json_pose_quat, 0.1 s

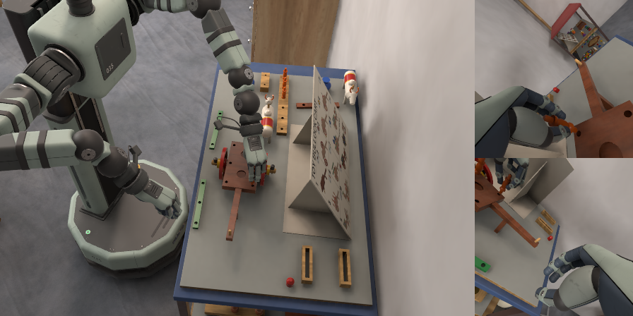R 469 -334 184, 8 0 -100, 99 8 8, 18, tips 13 24 105, 19 55 106, 5 54 106, -9 33 55. L 606 -111 135, 12 -16 -98, -59 78 -20, 8, tips 13 -29 105, 20 -49 105, 6 -50 106, -8 -35 51. Base. Camera 859 -834 1171, -24 58 -78, 92 40 2
{"right": {"position": [0.469, -0.334, 0.184], "rotation": [0.030, 0.676, 0.736, 0.030], "gripper": 0.018, "thumb": [0.013, 0.024, 0.105], "index": [0.019, 0.055, 0.106], "middle": [0.005, 0.054, 0.106], "ring": [-0.009, 0.033, 0.055]}, "left": {"position": [0.606, -0.111, 0.135], "rotation": [0.033, -0.318, 0.943, -0.096], "gripper": 0.008, "thumb": [0.013, -0.029, 0.105], "index": [0.020, -0.049, 0.105], "middle": [0.006, -0.050, 0.106], "ring": [-0.008, -0.035, 0.051]}, "base": [0.000, 0.000, 0.000]}

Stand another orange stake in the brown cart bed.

{"right": {"middle": [0.004, 0.053, 0.106], "ring": [-0.009, 0.033, 0.056]}, "left": {"position": [0.607, -0.110, 0.133], "rotation": [0.036, -0.318, 0.944, -0.078], "gripper": 0.000, "thumb": [0.013, -0.037, 0.103], "index": [0.019, -0.046, 0.105], "middle": [0.005, -0.047, 0.105]}}
